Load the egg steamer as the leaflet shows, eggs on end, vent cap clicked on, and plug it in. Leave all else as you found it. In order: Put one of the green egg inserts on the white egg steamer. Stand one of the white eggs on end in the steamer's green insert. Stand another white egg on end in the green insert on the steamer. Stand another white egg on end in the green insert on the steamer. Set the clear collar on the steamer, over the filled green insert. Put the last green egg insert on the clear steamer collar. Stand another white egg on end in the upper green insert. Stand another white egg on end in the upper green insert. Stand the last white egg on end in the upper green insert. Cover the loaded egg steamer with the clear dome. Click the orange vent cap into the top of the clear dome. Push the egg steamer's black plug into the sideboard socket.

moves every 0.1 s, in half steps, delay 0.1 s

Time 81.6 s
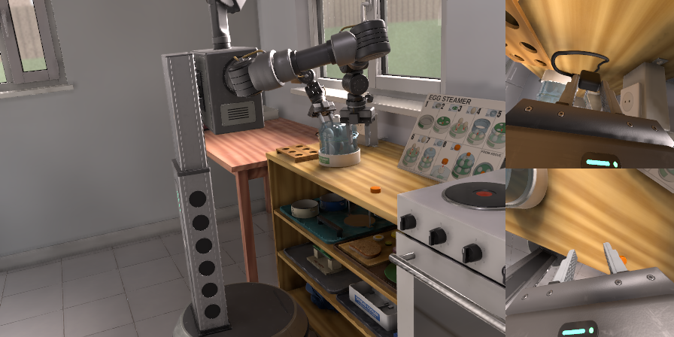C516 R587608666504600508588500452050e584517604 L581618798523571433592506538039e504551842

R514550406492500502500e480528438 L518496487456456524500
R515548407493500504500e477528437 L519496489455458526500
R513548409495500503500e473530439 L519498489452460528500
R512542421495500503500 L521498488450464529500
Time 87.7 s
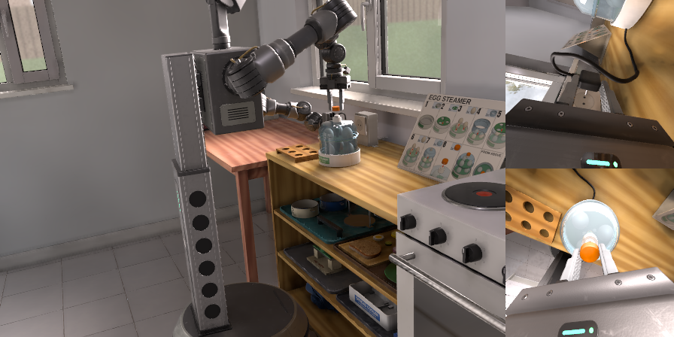C516 R578585729500600500588500452032e573496670 L596616789555500416500600500039e498588829

R502524499
R501526497
R499524498
R500520500
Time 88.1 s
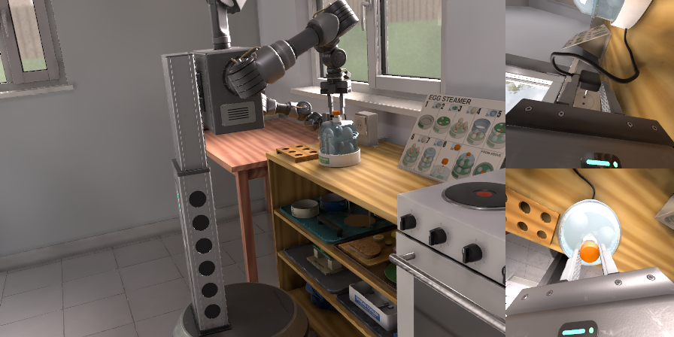C516 R578589729500600500588500452032e574499670 L596616789555500416500600500039e498588829

R500512500
hold
hold
R500512500
R500520500
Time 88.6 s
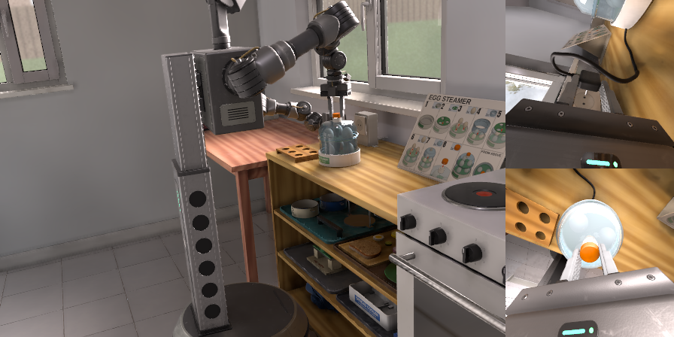C516 R578592729500600500588500452032e575501670 L596616789555500416500600500039e498588829

R500528500
R500534500
R500536500
hold
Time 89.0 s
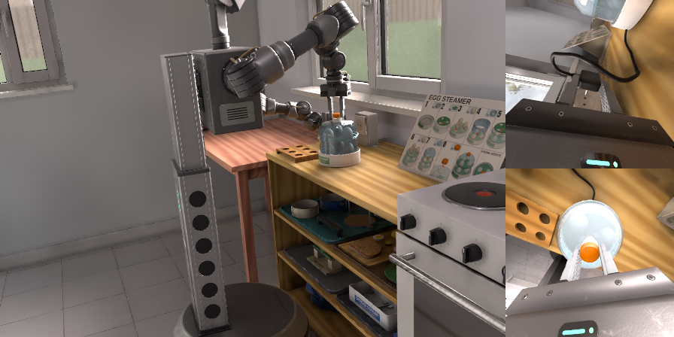C516 R578592729501600500587499452032e575501671 L596615789555500416500600500039e498588829

hold
R500526500
R500518500
R500512500
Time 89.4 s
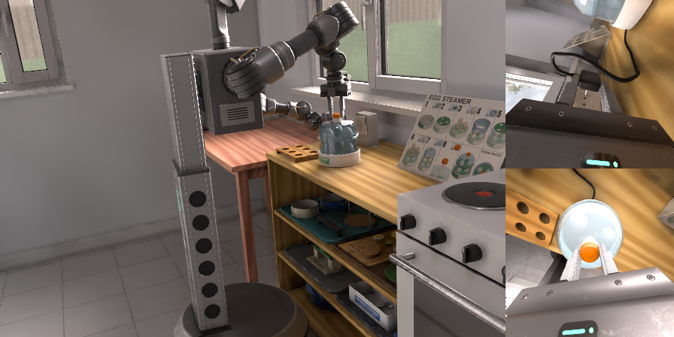C516 R578592729500600500587500452032e575501670 L596615789555500416500600500039e498588828

R500504500500500500518
hold
hold
hold
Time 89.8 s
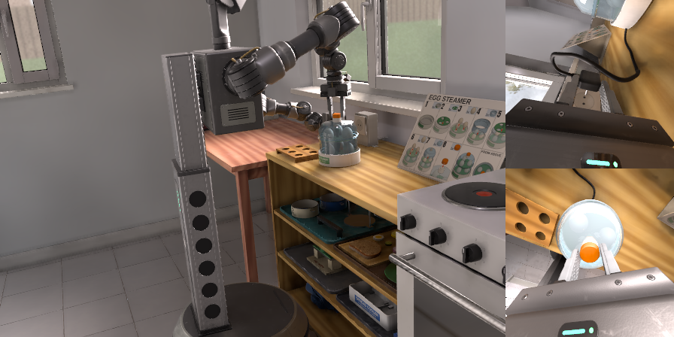C516 R578592729500600500587500452044e575501670 L596616789555500416500600500039e498588829

hold
hold
R500496500 L502500499
R500482500 L511500503
R501464495 L522500506
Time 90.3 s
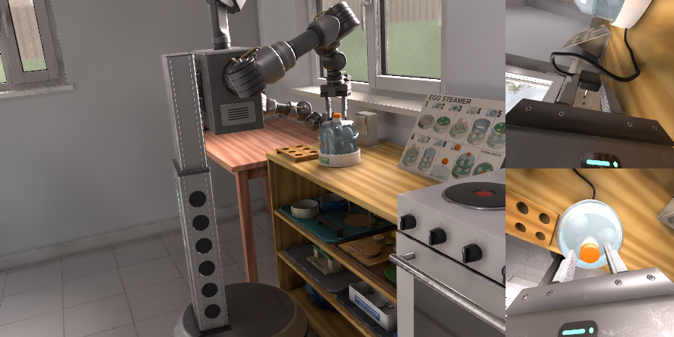C516 R578592729500600500587500452050e575501670 L596616789555500416500600500039e498588829

R507446473 L528500509498500501500
R514440445 L528502509
R522464420 L522500506
R526496403e522486411 L518500503
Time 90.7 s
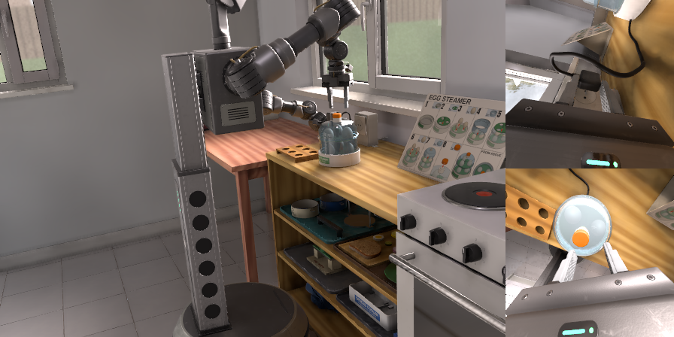C516 R580581721501600500588500452050e575494664 L602616791554500416500600499039e506585826

R530520397 L515500505
R530528397 L513500506
R526530399 L512500505
R524530402 L511500503
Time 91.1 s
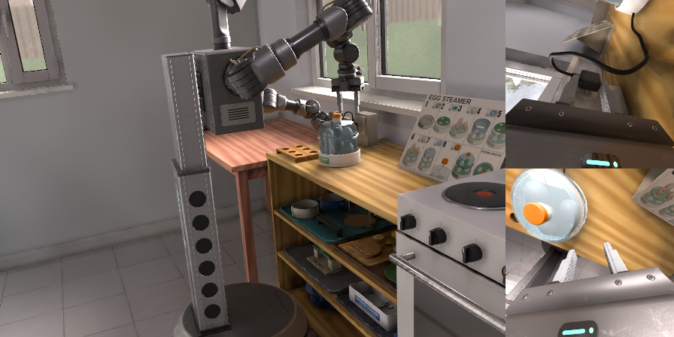C516 R586585700500600500588500452050e580494644 L605616792554500416499600499039e510583825

R518524424
R513516451
R507506477
R503502494
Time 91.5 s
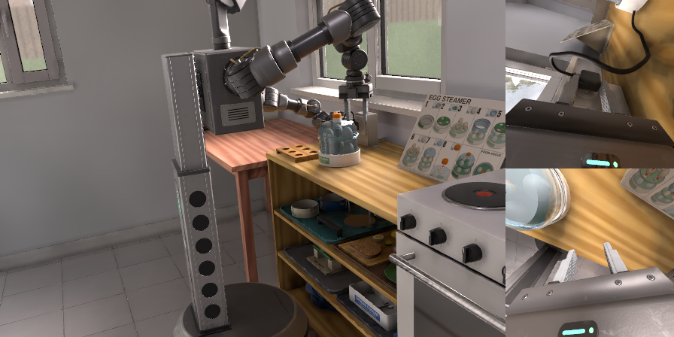C516 R589589685500600500587500452050e582497629 L606616792554500416499600500039e512582824

hold
hold
L509500504
L516500507500496500500
L521500508500494500500
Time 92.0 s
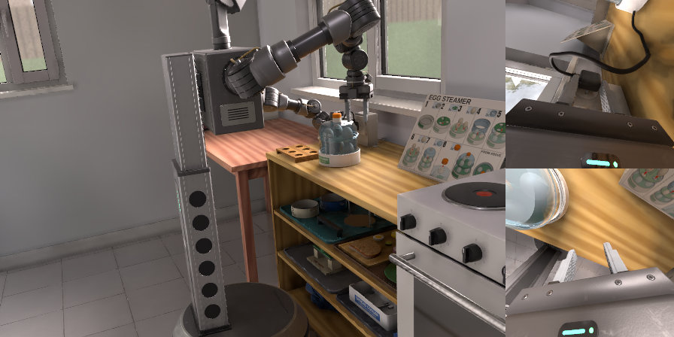C516 R589589685500600500587500452050e582498628 L606616793554500416499600499039e513581824

L524500509499494498500
L527500510499492498500
L533500513
L533500513501490497500
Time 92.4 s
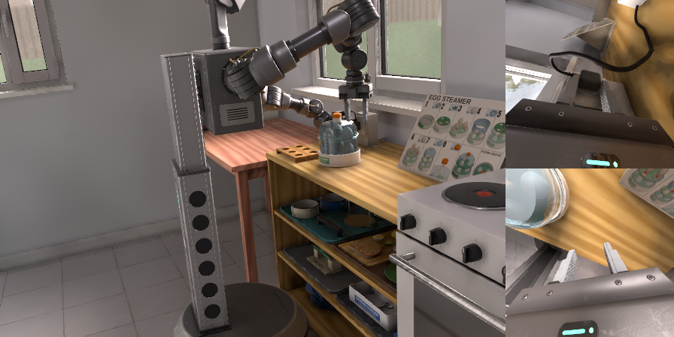C516 R589589685501600500588500452050e582498628 L609616793555500417499600499039e517580822

L537500515501488497500
L537500515
L537500515
L539500514
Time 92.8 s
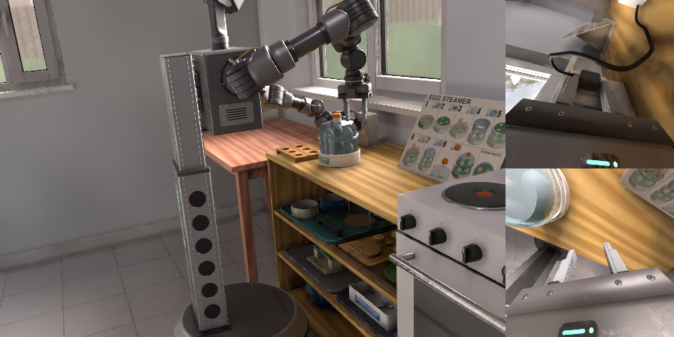C516 R588589685501600500588499452050e582498628 L609616794554500416498600499039e520579820

hold
R510506501
L538500513
R511506503 L529500511501490497500
L521500508501492497500
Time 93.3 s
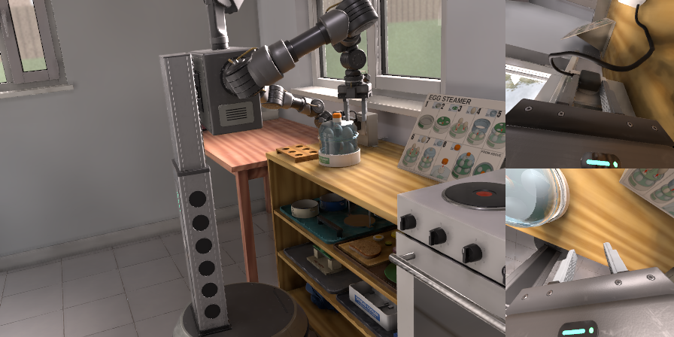C516 R588589685501600500588499452050e582498628 L609616794554500416498600499039e519579820

L512500505501496497500
L505500501501498497515
L504500500
hold
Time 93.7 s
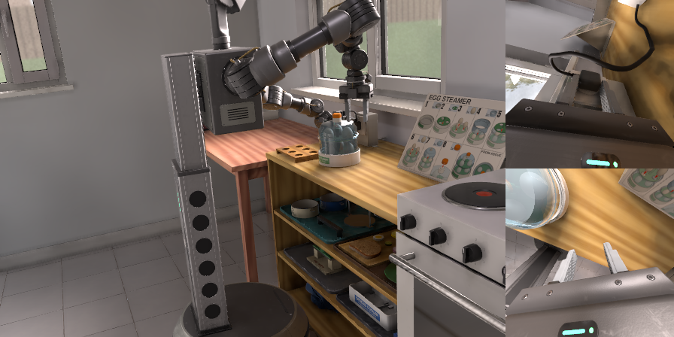C516 R589589685500600500587500451050e582498628 L609616794555500416498600499045e517580822

R500500500 L501502497501500497500
R498500501 L497500502
L489500513
L480498528
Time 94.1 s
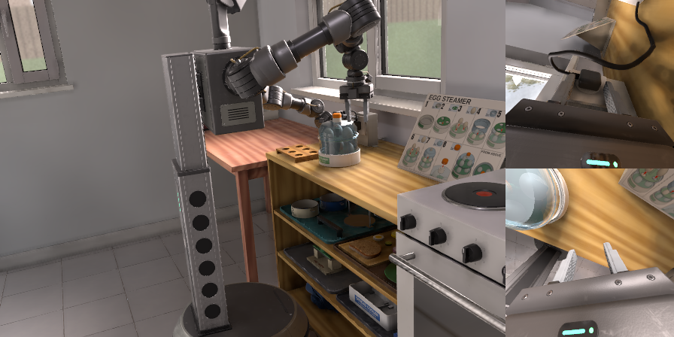C516 R589590685500600500587500451050e582498628 L609616794555500416500600500054e517580822

L460492542
R500498500 L441482549
L425466538498500501500
L420456517
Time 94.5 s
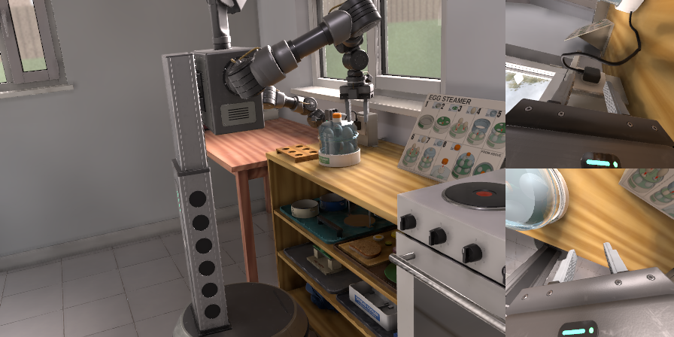C516 R590589685500600500587500452050e582498628 L599613803555500417499600500054e510579828

L435460508
R499500498 L458472504
L481486500
hold
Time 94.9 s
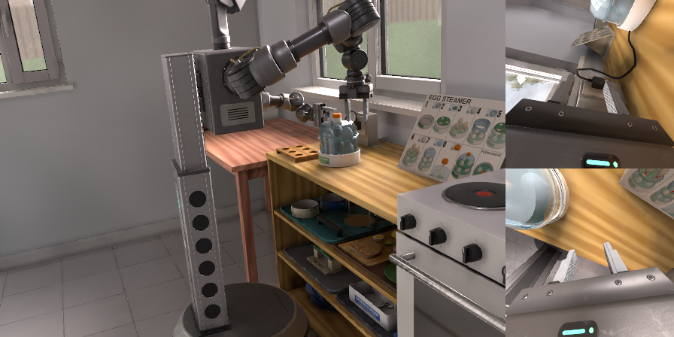C516 R589589685500600500587500452050e582498628 L587606805555500417499600499054e492581836

hold
hold
L500500500502500499500
hold
hold
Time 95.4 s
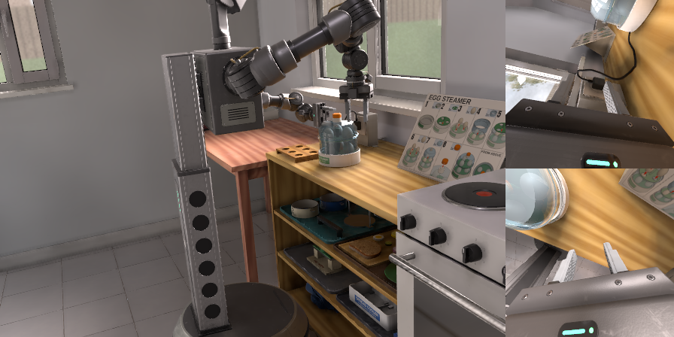C516 R589589685500600500587500452050e582498628 L587606805555500416499600499054e491581836

hold
hold
hold
hold
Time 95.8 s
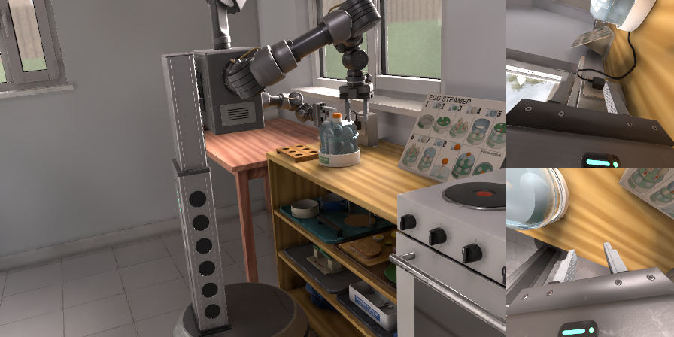C516 R589589685500600500587500452050e582498628 L587606805555500416500600500054e491581836

hold
hold
hold
hold
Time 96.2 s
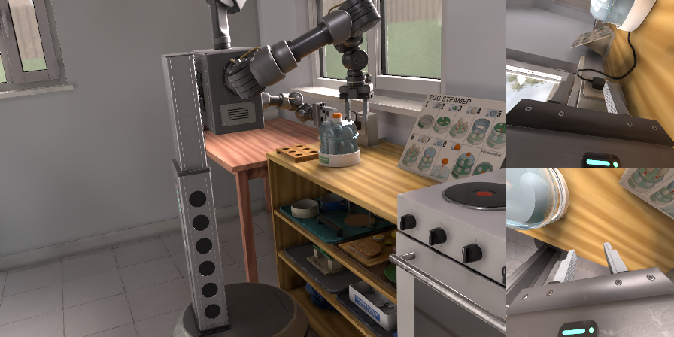C516 R589589685500600500587500452050e582498628 L587606805555500416500600500054e491581836

done
